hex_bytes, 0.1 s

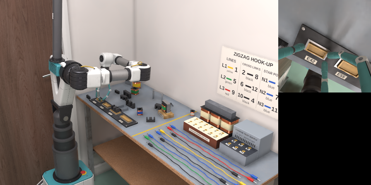R -265 1003 2080, -15 98 -11, 59 0 -81, 44, tips 0 -58 199, 12 6 200, -12 7 200. Base. Camera 1837, 0 42 91, 100 0 0

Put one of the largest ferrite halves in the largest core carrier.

7EA7F97BE8008008009168007BE80087F8438007838437F4800800800
